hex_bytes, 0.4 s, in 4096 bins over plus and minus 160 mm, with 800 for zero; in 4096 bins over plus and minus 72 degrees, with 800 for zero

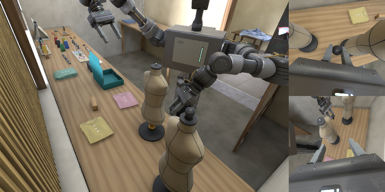R -141 221 762, 52 78 -36, -57 0 -82, 74. L 146 499 591, -57 82 -7, -12 0 99, 27. Camera 1582, 1 58 81, 100 -2 0

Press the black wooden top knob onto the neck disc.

80080080080080080052AA7296844C8188057E0FCB
